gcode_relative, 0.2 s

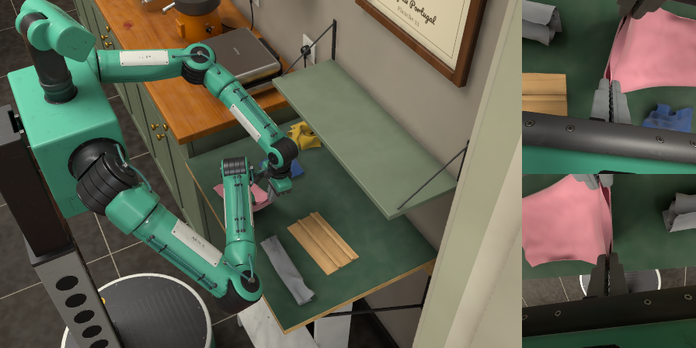R 450 -123 101, 12 14 -98, 0 -99 -15, 3. L 543 -130 102, -15 13 -98, 0 99 13, 2. Base. Camera 25 -1251 1504, 28 63 -72, 89 -45 -5

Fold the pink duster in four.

T1 G91 G1 X-0.2 Y0.5 Z1.1 A0.0 B0.0 C0.0 S0.0
T2 G91 G1 X-0.2 Y0.8 Z1.6 A0.0 B0.0 C0.0 S0.0
